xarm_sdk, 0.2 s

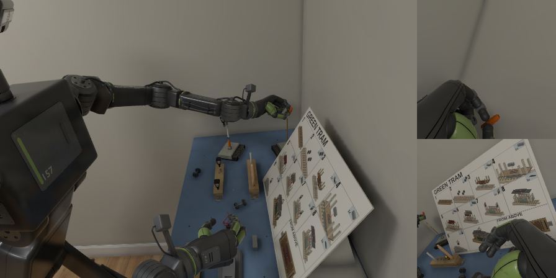R 462 -8 130, -5 94 -35, 100 5 0, 30, tips 15 24 124, 24 69 125, 6 69 126, -10 40 66, -21 39 59. L 666 453 185, 87 -11 -47, -22 -95 -20, 0, tips 18 -34 106, 19 -53 108, 7 -44 67, -10 -41 60, -21 -40 54. Base. Camera 571 -480 635, -20 85 -49, 98 14 -14
right.set_servo_cartesian([462.1, -7.5, 130.4, -179.9, -69.5, 92.7])
right.set_gripper_position(266)
right.move_thumb(15.0, 24.1, 124.0)
right.move_index(24.1, 68.9, 125.1)
right.move_middle(6.4, 69.5, 125.5)
right.move_ring(-10.0, 40.3, 65.6)
right.move_little(-21.3, 38.7, 59.1)
left.set_servo_cartesian([666.0, 452.7, 185.0, -157.0, -59.0, -33.3])
left.set_gripper_position(0)
left.move_thumb(17.9, -33.9, 106.5)
left.move_index(18.8, -53.5, 108.1)
left.move_middle(6.5, -43.6, 67.4)
left.move_ring(-10.2, -40.7, 60.4)
left.move_little(-21.2, -39.9, 54.3)
base.move(0.0, 0.0, 0.0)

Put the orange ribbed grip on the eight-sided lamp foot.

right.set_servo_cartesian([461.9, -7.7, 130.4, -179.9, -69.6, 92.7])
right.set_gripper_position(268)
right.move_thumb(15.0, 24.2, 124.0)
right.move_index(23.9, 68.5, 125.1)
right.move_middle(6.3, 69.4, 125.6)
right.move_ring(-10.0, 40.1, 65.3)
right.move_little(-20.9, 38.8, 59.1)
left.set_servo_cartesian([664.1, 462.0, 189.5, -159.5, -66.0, -25.2])
left.move_thumb(17.8, -35.0, 105.3)
left.move_index(19.1, -50.5, 106.6)
left.move_middle(6.5, -43.6, 67.3)
left.move_ring(-10.4, -41.1, 60.4)
left.move_little(-20.3, -40.1, 54.5)
base.move(0.1, 0.0, 0.0)
